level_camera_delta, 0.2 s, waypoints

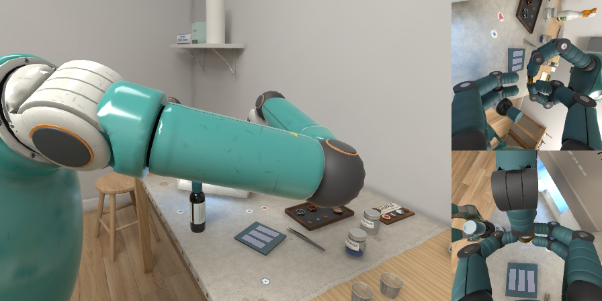R 0 314 735, -46 82 33, 59 1 81, 17, tips 0 -20 129, 12 14 130, -12 15 131. L -11 305 741, 66 57 -49, 46 -82 -34, 23, tips 0 21 129, 12 -19 130, -12 -19 130. Base. Camera 1226, 0 33 94, 100 -1 0

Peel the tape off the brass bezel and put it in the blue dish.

R500500500500500500486t500508497i500491495m500492495 L501500500500500500499t500500500i500500500m500500500 B500500500
